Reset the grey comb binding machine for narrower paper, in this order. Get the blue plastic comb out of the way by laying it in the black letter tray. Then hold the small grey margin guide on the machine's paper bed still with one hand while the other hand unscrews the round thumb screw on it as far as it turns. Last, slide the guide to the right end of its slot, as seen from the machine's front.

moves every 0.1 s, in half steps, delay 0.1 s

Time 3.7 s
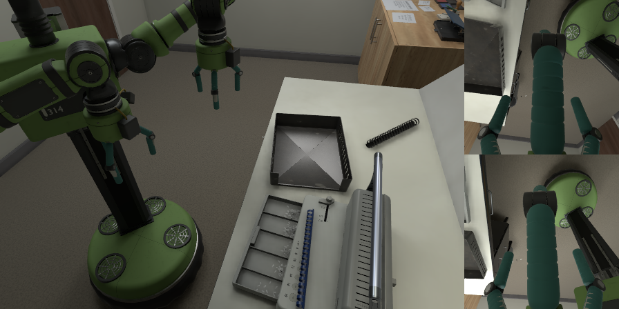C542 R438604363500600500412500452102e375564339 L487594414500600500412500452102e489547483

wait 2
L498500496498496502500
L496502490494492506500
L493502482488486512500
L489502474483480518500
L485500464479472523500e506520508
L481498455475466529500e506522508
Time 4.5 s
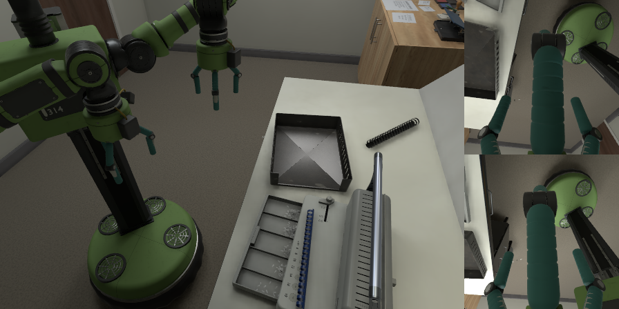C542 R438604363500600500412500452102e375564339 L486594411495600495416493446102e489549483

L480492445471458535500e508530510
L480486435467452543500e510538510
L482476427465446551500e512544510
L484468420464440559500e512546508
L488454414464434569500e514554506
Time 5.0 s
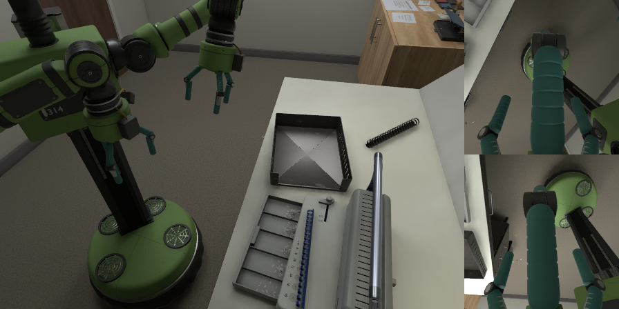C542 R438604363500600500412500452102e375564339 L482592400475592471441461429102e491555485

L497442408466430579500e516560500
L507428404465428591500e516568500
L523416405467428603500e516572496
L539408405469428615500e516574490
L559400410470430625500e519574483
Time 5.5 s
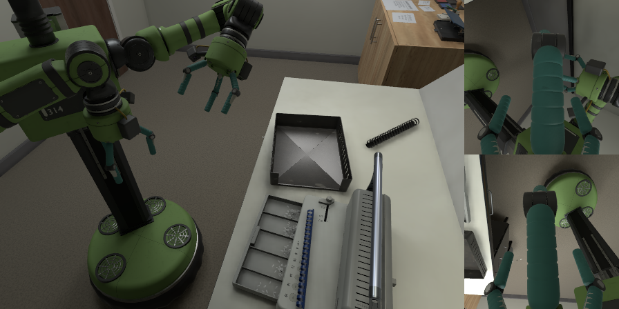C542 R438604363500600500412500452102e375564339 L481581382455560433510430430102e494566485

L579398412474434635500e517578476
L600402419476440647500e517576468
L622412426477446657500e515576458
L642430430477454665500e513572452
L656454434477460671500e512572444
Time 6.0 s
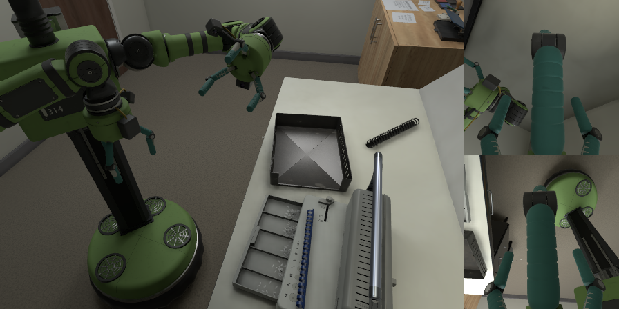C542 R438604363500600500412500452102e375564339 L497561364464502407590474464102e497582480

L664482437477466677500
L664516435477472681500
L656550432477478683500
L642584426475480683500
L622610422475478681500e499548406
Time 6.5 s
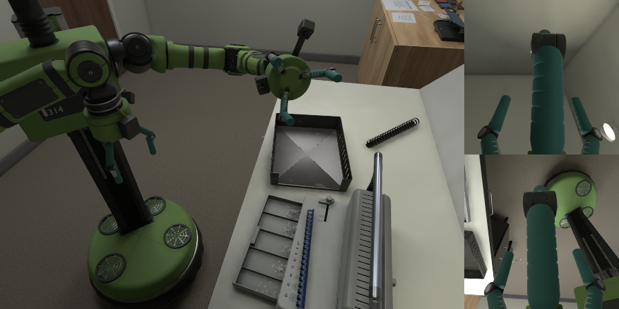C542 R438604363500600500412500452102e375564340 L529557351510468406559578480102e499595467

L596628419475476673500e495540402
L564636420477470663500e493528400
L534640423484466650500e489518398
L510638436496460626500e489506404
L503626468523458587500e490496422
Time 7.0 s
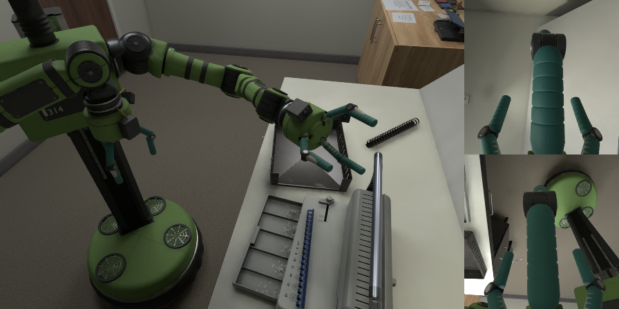C542 R438604363500600500412500452102e375564340 L549582335553495416453581465102e498603448

L510608512555462540500e496486448
L520588553582474504500e501482470
L522574577598486489500e502478484
L517566591604496489500e504478488
L515562594598496507500
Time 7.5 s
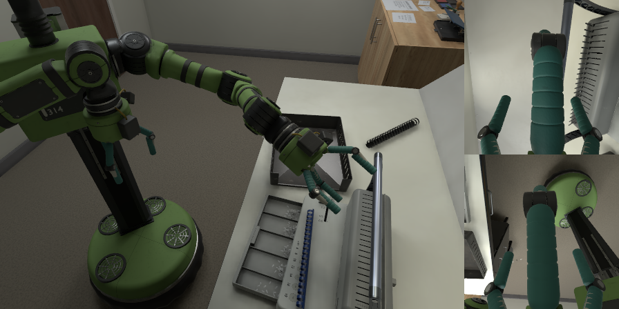C542 R438604363500600500412500452102e375564340 L551604337569540439437574477102e497601437

L520554585567482530500
L524538567531464549500e501454458
L521524549504450558500e497448458
L515512538492444556500e497442460
L505504534488442554500e493448462
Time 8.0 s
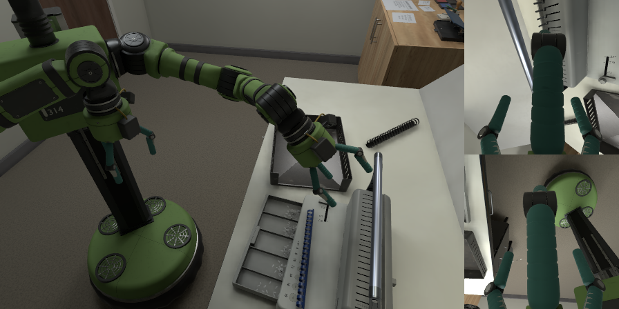C542 R438604363500600500412500452102e375564340 L556614352562573472423564498102e498594431

L497498532487444548500e495454464
L493492530489448546500e491456468
L487490526489452542500e495452472
L485486524491456538500
L481482519491460534500
